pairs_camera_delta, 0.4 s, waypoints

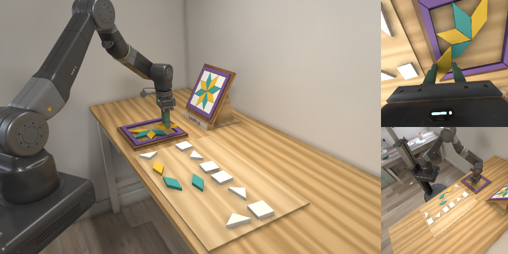R -108 -18 1312, 3 92 40, -35 -36 87, 37. Base. Camera 584, -4 -92 -40

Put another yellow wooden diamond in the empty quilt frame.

position x=-25 y=-10 z=+65 rotation rx=+0.0 ry=-7.3 rz=-3.1 grip=-10 | base forward=+0 left=+0 turn_left=+0.0
